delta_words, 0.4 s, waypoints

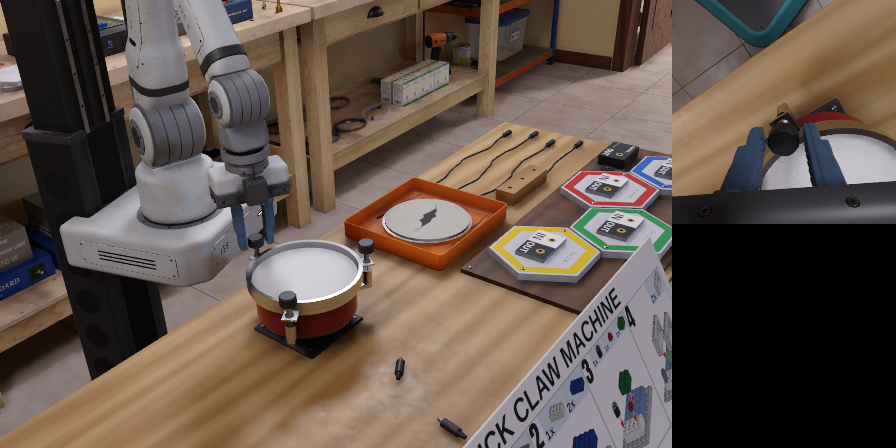R -153 551 972, 0 100 0, 93 0 38, 32. Base. Camera 673, -3 48 88, 100 5 0

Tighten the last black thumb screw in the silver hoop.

R up 1 tipaway 0 close 30 B500500500
